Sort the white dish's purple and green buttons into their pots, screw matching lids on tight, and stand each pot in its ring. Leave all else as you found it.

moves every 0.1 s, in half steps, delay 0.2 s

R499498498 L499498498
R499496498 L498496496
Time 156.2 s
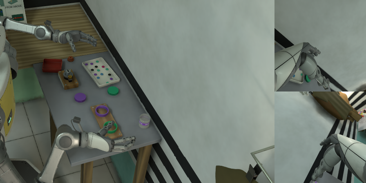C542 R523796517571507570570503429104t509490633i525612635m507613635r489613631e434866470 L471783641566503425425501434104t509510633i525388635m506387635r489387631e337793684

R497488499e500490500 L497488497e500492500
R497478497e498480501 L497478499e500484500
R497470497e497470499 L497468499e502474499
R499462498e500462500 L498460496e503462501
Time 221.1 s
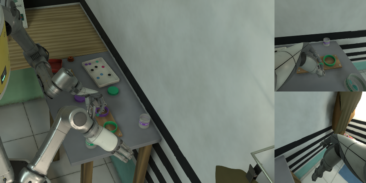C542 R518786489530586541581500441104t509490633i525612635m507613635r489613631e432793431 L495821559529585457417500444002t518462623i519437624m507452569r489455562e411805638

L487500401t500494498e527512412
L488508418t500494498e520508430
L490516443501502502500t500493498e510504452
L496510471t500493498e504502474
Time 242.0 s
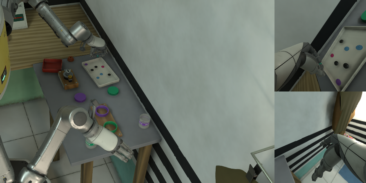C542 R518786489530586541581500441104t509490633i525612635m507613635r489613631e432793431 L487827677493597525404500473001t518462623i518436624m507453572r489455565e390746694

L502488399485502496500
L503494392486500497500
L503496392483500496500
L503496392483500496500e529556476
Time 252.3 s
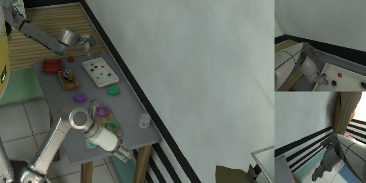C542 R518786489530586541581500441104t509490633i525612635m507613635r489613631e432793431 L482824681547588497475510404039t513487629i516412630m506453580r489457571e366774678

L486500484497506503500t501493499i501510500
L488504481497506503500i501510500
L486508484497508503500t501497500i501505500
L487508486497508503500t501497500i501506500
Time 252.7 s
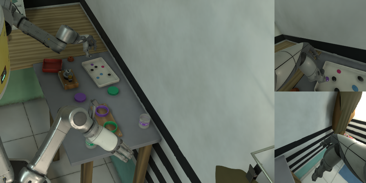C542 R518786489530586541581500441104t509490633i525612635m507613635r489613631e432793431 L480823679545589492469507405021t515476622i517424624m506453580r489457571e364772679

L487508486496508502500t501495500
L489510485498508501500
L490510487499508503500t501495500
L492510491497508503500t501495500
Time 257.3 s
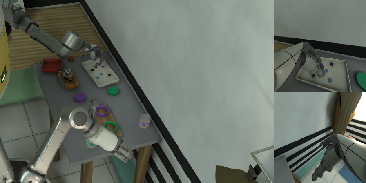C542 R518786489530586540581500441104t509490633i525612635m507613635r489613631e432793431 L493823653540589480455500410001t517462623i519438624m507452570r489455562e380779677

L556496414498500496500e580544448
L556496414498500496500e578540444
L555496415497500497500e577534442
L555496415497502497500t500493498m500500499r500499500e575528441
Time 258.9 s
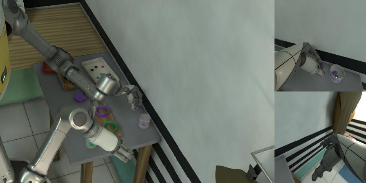C542 R518786489530586541580500441104t509490633i525612635m507613635r489613631e432793431 L544821578548584477456500410001t517462623i519438624m507452569r489454562e442797622

L514510477t500493497
Lt500493497
Lt500493497
Lt500493497
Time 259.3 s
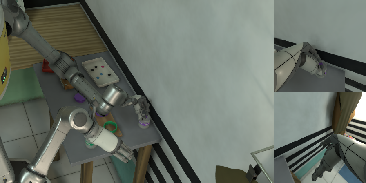C542 R518786489530586541581500441104t509490633i525612635m507613635r489613631e432793431 L552824567549583476456500410001t517462623i519437624m507452569r489454562e448795612

Lt500493497
L499500503t500493497
Lt500497499i500503499
Lt500500501i500501500
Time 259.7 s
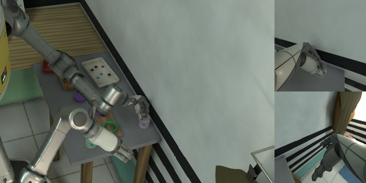C542 R518786489530586541581500441104t509490633i525612635m507613635r489613631e432793431 L552824567550583475456500410001t518462623i519437624m507452569r489454562e448795612

Lt500501500i500499500
hold
Lt500501500i500498500
Lt500503500i500497500m500501503r500501503
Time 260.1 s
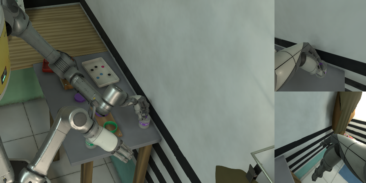C542 R518786489530586541581500441104t509490633i525612635m507613635r489613631e432793431 L552824567550583475456500410002t517463623i519437624m507452569r489454562e448795612

Lt499504499i499495499m500501506r500501505
Lm500500507r500501506
Lm500500507r500501505
Lm500500502r500501504
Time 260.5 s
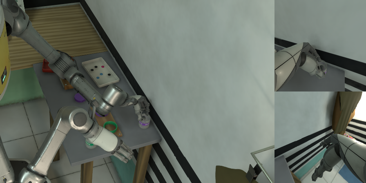C542 R518786489530586541581500441104t509490633i525612635m507613635r489613631e432793431 L552824567550583475456500410007t517466623i518433624m507453574r489455566e448795612

Lm500500502r500501503
Li500501500m500500502
L488486499
L472464490t500499500
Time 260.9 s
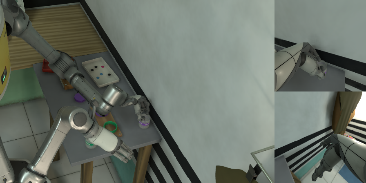C542 R518786489530586541581500441104t509490633i525612635m507613635r489613631e432793431 L552824567550583475456500410009t517467622i518431623m507453578r489456571e448795612

L458456484
L449462479e488508499
L457476482
L479488492
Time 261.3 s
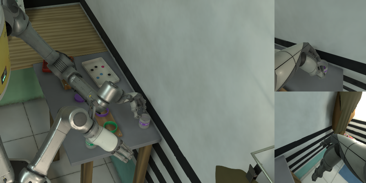C542 R518786489530586541581500441104t509490633i525612635m507613635r489613631e432793431 L545817565550583475456500410008t517467622i518432624m507453580r489456571e446796612

hold
hold
hold
hold
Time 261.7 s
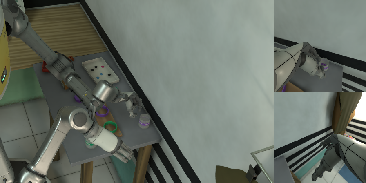C542 R518786489530586541581500441104t509490633i525612635m507613635r489613631e432793431 L541815563550583475456500410008t517466622i518432624m507453580r489456571e445797612

L496498502
L497498503
hold
L497498503
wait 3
Lt499503503i500495505m500500505
Lt497515510i501481511m499494524
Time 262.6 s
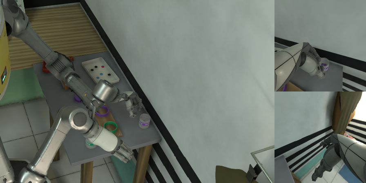C542 R518786489530586541581500441104t509490633i525612635m507613635r489613631e432793431 L541815563550583475456500410008t517466622i518432624m507453580r489456571e444797612

Lt494531512i503467512m497470547
Lt493536507i504467506m498446547
Lt495529501i506477500m498448529
Li505489498m503462508
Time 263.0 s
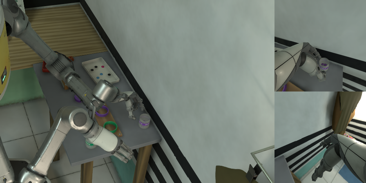C542 R518786489530586541581500441104t509490633i525612635m507613635r489613631e432793431 L541815563550583475456500410050t512488634i520404637m504439618r489456571e444797612

Lm503481501
hold
Lm501497500
Ri499500500m500493500r500498500
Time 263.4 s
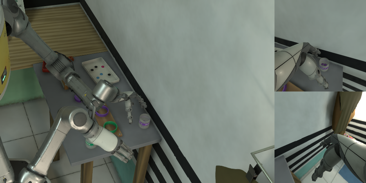C542 R518786489530586541581500441104t509490633i525612635m507613635r489613631e432793431 L541815563550583475456500410104t509509633i525388635m506389635r489456571e444797612

Ri496500500m499472494r499479500
Ri493500500m499446474r499445485
Ri493500499m500445451r500437458
Rr501456444
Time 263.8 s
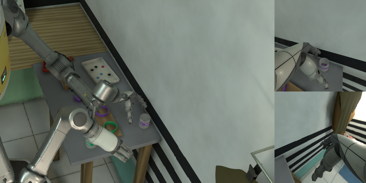C542 R518786489530586541581500441097t509490633i522612635m506593632r488599632e432793431 L541815563550583475456500410104t509510633i525388635m507387635r489456571e444797612

Rm501489473r502484457
hold
Rm500499494r501500494
R495500504502500499500t501504501i500501500 L497498503502502499500t500497501i500504501m500502500
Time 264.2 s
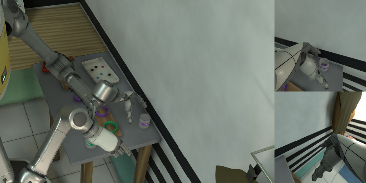C542 R518786489530586541581500441072t509490633i517608636m506547584r489543575e432793431 L541815563550583475456500410104t509510633i525388635m507387635r489456571e444797612

R479504518508496494500t501507501i500498500 L491490519506514504500t501493501i500507501m500505500
R462514532517494488500t502510501i500494500 L482482538513526510500t502490500i500510500m500508500
R448536545520494487500t502510500i500491500 L471490559516530511500t502490500i500510500m500510500e489488579
R440558552522492486500t502509500i500490500 L464504572516530512500t501491500i500510500m500511500e477488593
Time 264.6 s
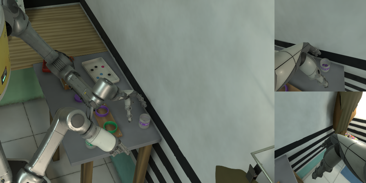C542 R516787491531584545582501442065t510495634i517606636m506547580r490543572e429794431 L540814566546585475449502414096t510505634i525394636m507391635r489456571e444797615

R437568556522492486500i500495500 L462510578516530512500t501496500i500504500m500505500e470486596
R436570554522492486500t500506500i500494500r500500499 L463514580516530512500t501496500i500504500m500505500e465480594
R438570553523492488500t500499500i500501500 L462516578515532513500t500498500i501500500m500502500e462474593
R438572553523492488500t500502500i499498500 L462514578515530513500t500489500i500505500m500507500r500500498e463470590
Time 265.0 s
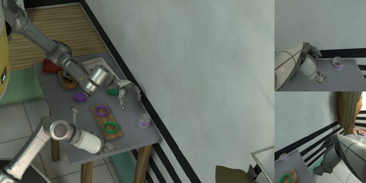C542 R504799503536572559585501447050t511506634i517596636m506547580r490543572e407804436 L532815581533592477431507428076t511495634i525404636m507401635r489456571e440794634

R441572554522492486500t500505500i500495500 L462514578516530512500t500499500i500501500m500502500r500500501e463464586
R447570554522492486500t501517499i501483499m501500497r500501498 L461514576516530512500t500493500i500504500m500504500r500500499e463458584
R464566548522492486500t500499500i500501500m501500500r500500501 L463516575516530511500t499504500i500498500m500499500r500500501e461452580
R483554540523494488500t499496500i499505500 L463516575516530511500
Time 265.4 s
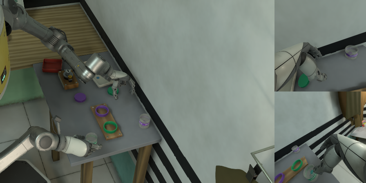C542 R491814515539557572588501452043t512510634i516591636m506547580r490543571e379808445 L523819598519597483415507447066t512489634i525407636m507406635r489456571e431788654

R494530522515496494500i499508500 L464518572516530512500
R498510505 L466520567516530512500
L472524551516530512500
L482526534514528511500
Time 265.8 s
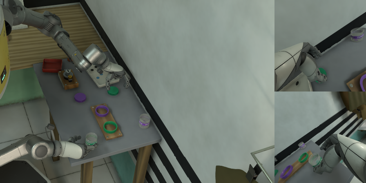C542 R488823523539545580590500456044t512509634i516592636m507547580r490543572e367809455 L515823615507599492405505469070t512492634i525405636m507406635r489456571e422777670

L491516515510518507500
L497504503
hold
hold
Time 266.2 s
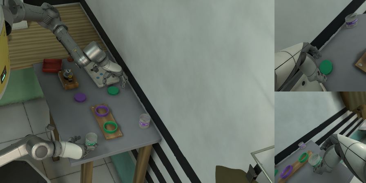C542 R488823523539545580590500456045t512509634i516592636m507547580r490543572e367809455 L512828622500600500401500486070t512492634i525405636m507406635r489456571e419770677

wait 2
L498498496
L499500494
hold
L499498498
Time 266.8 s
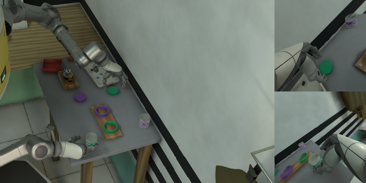C542 R488823523539545580590501456045t512509634i516592636m507547580r490543572e367809455 L512828622500600500401500485070t512492634i525405636m507406635r489456571e419770677

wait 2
R506514515t500501500i500498500 L497514499
R515528529t500502500i500497500 L497530499
R515534530t500502500 L497530499
R511532526t500502500 L497522499
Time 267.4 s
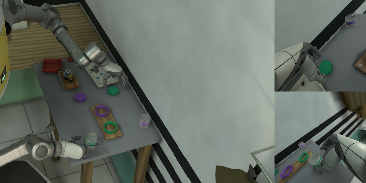C542 R488824524539545580590500456044t512509634i516592636m507547580r490543572e367809457 L512829622500600500401500485071t512492634i525405636m507406635r489456571e419771676

R507528516t500502500 L497510499
R503522507t500504500i501494500r500500499 L499502498
R501512502t500498500i500500499
Rt500500499i500501500
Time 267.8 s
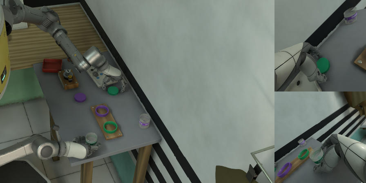C542 R491832530539545580590500456041t512511634i516590636m507547580r490543572e369812465 L512835622500600500401500485071t512492634i525405636m507406635r489456571e418774674

hold
Rt500501500
hold
Rr500500501
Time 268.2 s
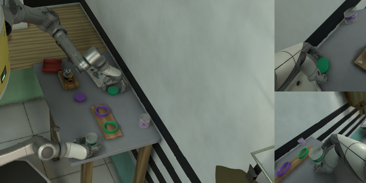C542 R492833531539545580590501456040t512512634i516589636m507547580r490543571e369812466 L512835622500600500401500485071t512492634i525405636m507406635r489456571e418774674

hold
hold
R498498496
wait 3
Ri500497500 Lt500498500i500502500m500504500
Rt500502500i500496500 Lt501497500i500504500m500505500
Ri500496500 Lm500505500
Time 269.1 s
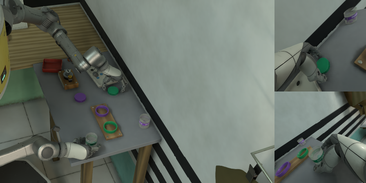C542 R492833530539545580590501456040t512512634i516589636m507547580r490543572e369812466 L512835622500600500401500485071t512492634i525405636m507406635r489456571e418774674

Rt500502500i500495500 Lt501497500i500504500m500505500
Rt500502500i500495500 Lt501497500i500504500m500505500
Rt500502500i500494500 Lt501496500i500504500m500505500
Rt500502500i500494500 Lt501496500i500505500m500505500
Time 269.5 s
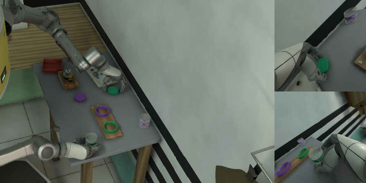C542 R492833530539545580590501456036t512513634i516585636m507547580r490543572e369812466 L512835622500600500401500485063t512489634i525409636m507411635r489456571e418774674

Rt500503500i500494500 Lt501496500i500505500m500505500
Rt500501500i500496499 Lt501496500i500505500m500505500
Rt500508499i501491498m500500498r500501498 Lt500501500i500506500m500500499
Rt501516498i502485497m500500496r500500497 Lt500497500i500501500m500502500
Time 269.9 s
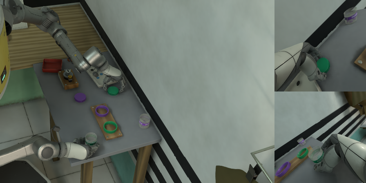C542 R492833530539545580590501456032t513515634i516579636m507547580r490543572e369812466 L512835622500600500401500485053t513486634i525415636m507417636r489456571e418774674

Rt501519497i502484496r500500497 Lt501490499i500503499m500504499r500500498
Rt501519497i502482496m500500497r500500497 Lt501482498i499505499m500508499r500500497
Rt501519497m500500497r500500497 Lt501481497i499508498m500509497r500500497
Rt501519497m500500497r500500497 L497494499t501481497i499510498m500510497r500500497e506492504
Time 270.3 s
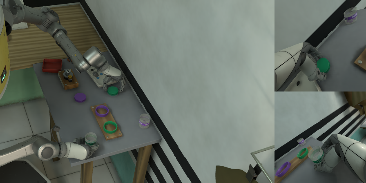C542 R492833530539545580590501456030t513516634i517577635m507547576r490543569e369812466 L512835622500600500401500485052t513486634i526417636m507418636r489456571e418774674

Rt501519497m500500497r500500497 L497486499t501482497r500500497
Rt501518497m500500497r500500497 L499472498t501481497i499509499r500500497
Rt501518498m500500497r500501497 L499458498t501481497r500500497
Rt501518498m500500497r500501497 L497462497t501481497r500499497
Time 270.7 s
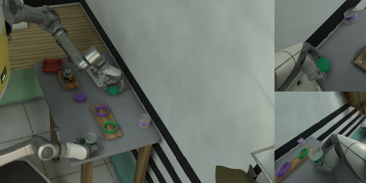C542 R492833530539545580590501456029t513516634i516577635m507547573r490544565e369812466 L512834622500600500401500485049t513484634i526418635m507419635r489456567e419773675

Rt501518497m500501498 L497480497t501481497r500499497
Rt501519497m500501498r499501498 Lt501481497
Rt501519497m500501499 Lt501481497r500499498
Rt501519497m500501499r499502499 Lt501481497
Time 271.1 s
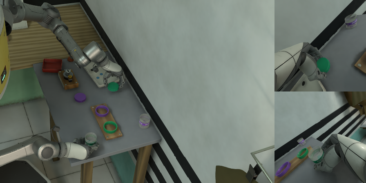C542 R492833530539545580590500456030t513516634i516577635m507547569r490545562e369812466 L512827622500600500401500485049t513484634i526418635m507419635r489455563e420770677

Rt501519497 L496490486t501481497r500499499
Rt501519497 L490474463t501481497r500499499
Rt501519497 L484470433t501481497
Rt501519497 L480478408t501481497e536528462
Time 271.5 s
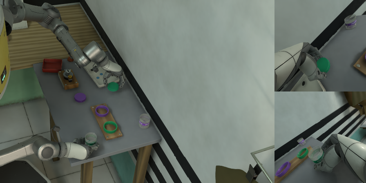C542 R492833530539545580590500456030t513516634i516577635m507548568r489547560e369812466 L511826620500600500401500485049t513484634i526418635m507419635r489454561e420770677

R499500498t501519497 L477484397t501481497e542536451
Rt501519497 L475488393t501481497e542542442
Rt501519497 L475490393t501481497e543542433
Rt501518497 L474490396t501481497e543540429
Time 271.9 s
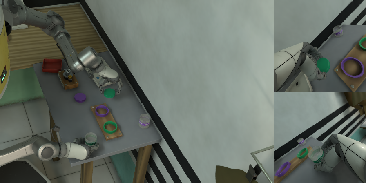C542 R492833530539545580590500456030t513516634i516577635m507549568r489547560e369812466 L507822600500600500401501485049t513484634i526418635m507419635r489454560e427776669

Rt501519497 L474490396t501481497e543538424
Rt501519497 L474490396t501481497e541536419
Rt501518497 L475488393t501481497e538532413
Rt501518497 L475490393t501481497e537528410
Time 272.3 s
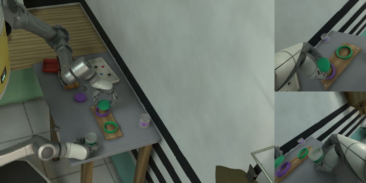C542 R492833530539545580590501456030t513516634i516577635m507549568r489547560e369812466 L502820577501600500401501485049t513484634i526418635m507419635r489454560e436785654

Rt501518497 L474490396t501481497e534524409
Rt501519497 L475490398t501481497e531520406
Rt501518497 L475492398t501481497e526514406
Rt501518497 L476494399t501481497e520512406
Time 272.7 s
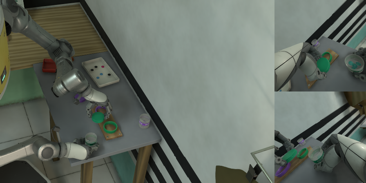C542 R492833530539545580590501456030t513516634i516577635m507549568r489547560e369812466 L496818554500600500401500485049t513484634i526418635m507419635r489454560e444791634

Rt501518497 L479502417t501481497e512508423
Rt501519497 L484514444498500501500t501481497e503508451
Rt501519497 L492516471t501481497
Rt501518497 L496508491t501481497
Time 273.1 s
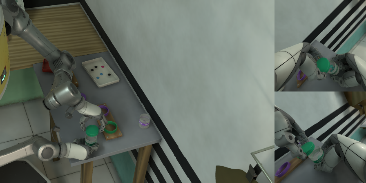C542 R492833530539545580590501456030t513516634i516577635m507549568r489547560e369812466 L492818534500600501401500485049t513484634i526418635m507419635r489454560e448794614

Rt501518497 Lt501481497
Rt501518497 L498498501t501481497
Rt501518497 Lt501481497
Rt501518497 Lt501481497
Rt501518497 L499498503t501481497
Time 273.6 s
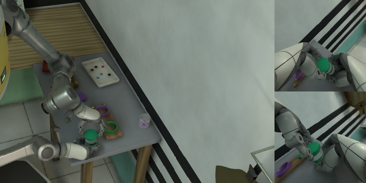C542 R492833530539545580590501456030t513516634i516577635m507549568r489547560e369812466 L491820532500600500401500485049t513484634i526418635m507419635r489454560e448795611

Rt501518497 L498498505t501481497
Rt501518497 Lt501481497
Rt501518497 Lt501481497
Rt500518497 Lt501481497
Rt500518497 Lt501481497
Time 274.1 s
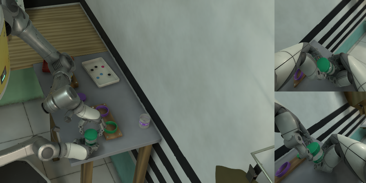C542 R492833530539545580590501456030t513516634i516577635m507549568r489547560e369812466 L491820532500600500401500485049t513484634i526418635m507419635r489454560e448795611

Rt501522496i503479494 L498500501t501478496i499511498m499511497
Rt502529494i504472492 L499504498t502471494i499514498m499515496
Rt502530494i504471491 L502510495t502470494i499515498
Rt502531493i503471491 L501512497t502470493
Rt502531493 L498514501t502470493
Rt502531493 L498512501t502469493i498514497
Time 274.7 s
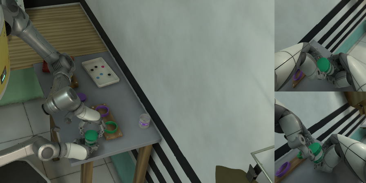C542 R492833530539545580590501456030t513516634i517576635m507549568r489547560e369812466 L492822532500600500401500485048t513484634i526419635m506420635r489454560e447795611

Rt502531493 L498508501500504500500t502470493
Rt502531493 L498504501500524500500t502470493m500515495
Rt502531493 L498502501500550500500t502470493e522472560
Rt502531493 L499502503500578500500t502470493
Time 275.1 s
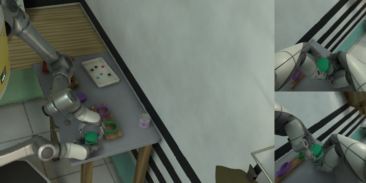C542 R492833530539545580590501456030t513517634i515576635m507549568r489547560e369812466 L491824531500600500401500489048t513483634i526419635m506420635r489454560e447796611

Rt502531493 L499504503500598500500t502470493
Rt502531493 L499502503498606501500t502470494e543416599
Rt502531493 L497502503499608503500t502470494
Rt501531493 L497504503499608503500t502470493
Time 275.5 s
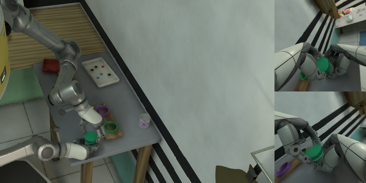C542 R492833530539545580590500456030t513516634i515576635m507549568r489547560e369812466 L492824531501600501412500548048t513483634i526418635m507420635r489454560e453786627

Rt501531493 L496504502499606503500t502470493
Rt501531493 L497504503499598503500t502470493e580354502
Rt501531493 L497504503499590503500t501471493
Rt501531493 L500504504502582504500t501471493e574354444
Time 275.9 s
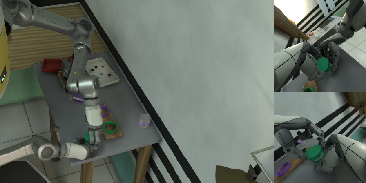C542 R492833530539545580590501456030t513516634i515576635m507549568r489547560e369812466 L491824531501600501473500596048t513483634i526418635m506420635r489454560e466762640

Rt501531493 L501504506502578504500t501471494e554398433
Rt501531493 L500502504503576501500t501472494i498516498e524480446
Rt501531493 L500502504503586501500t501472494i498517497
Rt501531493 L498502505501600502500t501472494m500517495
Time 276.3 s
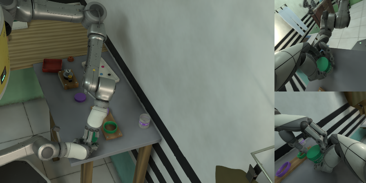C542 R492833531539545580590501456030t513516634i515576635m507549568r489547560e369812467 L492824531501600500533500594048t513482634i526417635m507419635r489454560e481734631

Rt501531493 L497504503503606501500t501473494
Rt501531493 L496502502504608500500t501473494
Rt501531493 L499502503504608500500t501472494e510504389
Rt501531493 L499502503502606499500t501472494
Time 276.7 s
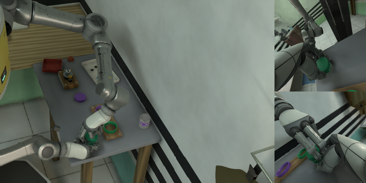C542 R492833531539545580590501456030t513516634i515576635m507549568r489547560e369812467 L492824531501600499588500548048t513482634i526417635m507418635r489454560e483741617

Rt500531493 L500502504502576499500t501472493
Rt500531493 L500502504504532498500t501472493
Rt500531493 L500502504504508498500t501472493
Rt500531493 Lt500472493i499516497
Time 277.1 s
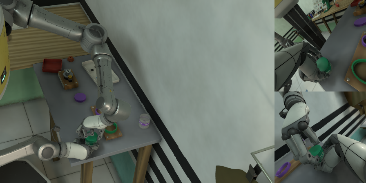C542 R492833530539545580590500456030t513516634i515576635m507549568r489547560e369812467 L491824531499600499599501487048t513482634i526417635m507419635r489454560e484741598

Rt500531493 Lt500474495i499514498m500514496
Rt500531493 Lt500488499i499506500m500507499
Rt500531493 Lt500500501i499500500m500500501
Rt500531493 Lt500501500i500499500m500499500
